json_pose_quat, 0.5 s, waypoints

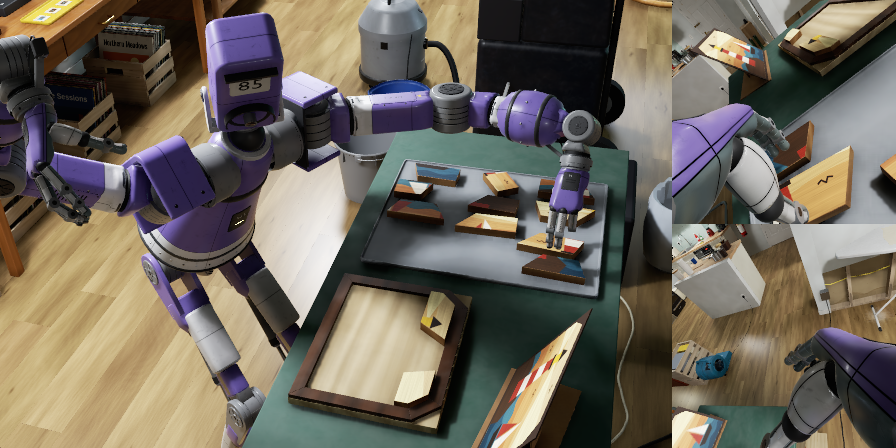R 326 -423 503, 62 53 -57, 40 -85 -35, 96, tips 15 -12 123, 21 106 124, 4 106 125, -13 107 122. L 579 428 65, 2 -2 -100, -43 90 -2, 66, tips 15 -7 125, 24 -87 125, 6 -88 125, -10 -40 66. Base. Camera 1307 -862 1151, -60 54 -59, 70 72 -4
{"right": {"position": [0.326, -0.423, 0.503], "rotation": [0.251, -0.879, -0.117, -0.388], "gripper": 0.096, "thumb": [0.015, -0.012, 0.123], "index": [0.021, 0.106, 0.124], "middle": [0.004, 0.106, 0.125], "ring": [-0.013, 0.107, 0.122]}, "left": {"position": [0.579, 0.428, 0.065], "rotation": [0.007, -0.220, 0.975, -0.010], "gripper": 0.066, "thumb": [0.015, -0.007, 0.125], "index": [0.024, -0.087, 0.125], "middle": [0.006, -0.088, 0.125], "ring": [-0.010, -0.040, 0.066]}, "base": [0.000, 0.000, 0.000]}

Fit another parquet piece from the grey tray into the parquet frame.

{"right": {"rotation": [0.251, -0.879, -0.118, -0.389]}, "left": {"rotation": [0.008, -0.221, 0.975, -0.009], "thumb": [0.015, -0.006, 0.125], "ring": [-0.010, -0.040, 0.065]}, "base": [-0.011, 0.021, 0.000]}
